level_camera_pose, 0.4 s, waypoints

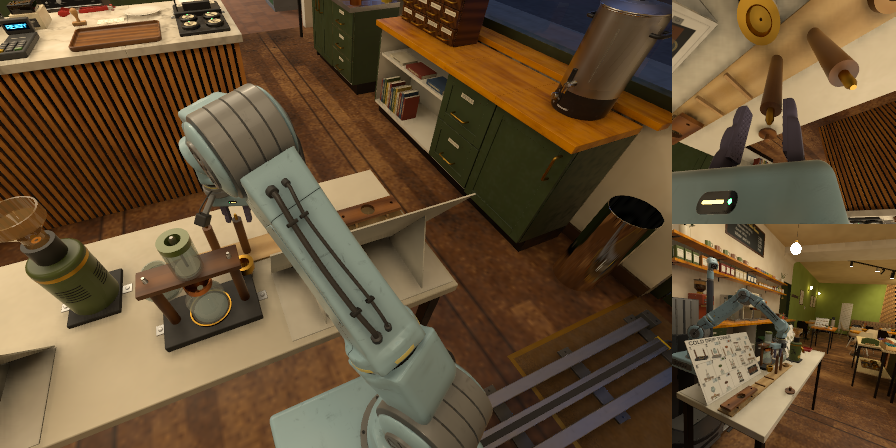R -253 566 538, 0 100 -1, -100 0 -3, 37. Base. Camera 696, 0 74 67, 100 0 0
R437641384500600499400500497037 B500500500

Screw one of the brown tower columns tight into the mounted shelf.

R438648384500600499400500497037
